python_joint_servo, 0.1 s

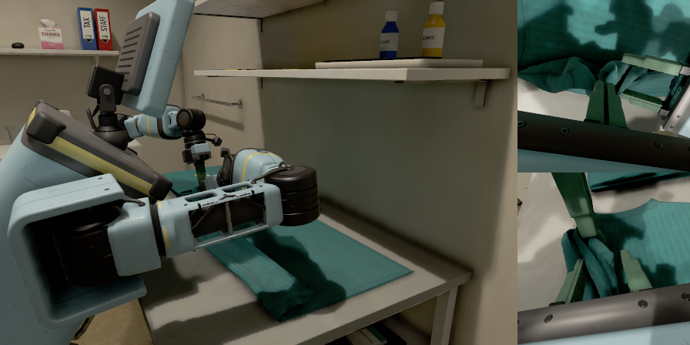R joints 132 12 -95 99 105 -33 -13, 457 177 867, -5 79 -61, 100 6 0, 46. L joints 143 63 -91 121 114 -81 58, 446 223 895, 1 -34 -94, 0 -94 34, 2. Torso joints 251. Base. Camera 55 -799 1236, 48 83 -27, 86 -50 0
right.servo_j([2.310, 0.207, -1.665, 1.731, 1.833, -0.580, -0.219])
right.gripper.move(0.046)
left.servo_j([2.502, 1.103, -1.584, 2.105, 1.984, -1.416, 1.015])
left.gripper.move(0.002)
torso.move(0.251)
base.move(0.000, 0.000, 0.000)

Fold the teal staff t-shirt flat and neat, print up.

right.servo_j([2.306, 0.201, -1.668, 1.726, 1.827, -0.576, -0.217])
left.servo_j([2.501, 1.103, -1.583, 2.104, 1.985, -1.416, 1.014])
left.gripper.move(0.000)
